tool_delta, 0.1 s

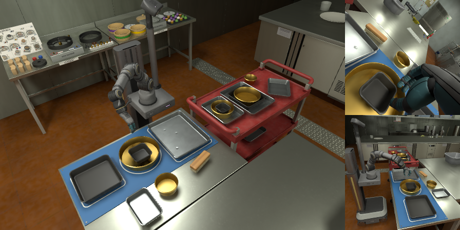R -284 991 1023, 0 100 0, 58 0 -81, 24, tips 13 21 105, 17 58 105, 3 57 105. Base. Camera 1990, -3 66 75, 100 5 0

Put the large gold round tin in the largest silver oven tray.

R499500501500500500499t500499500i500500500m500500500 B500505500
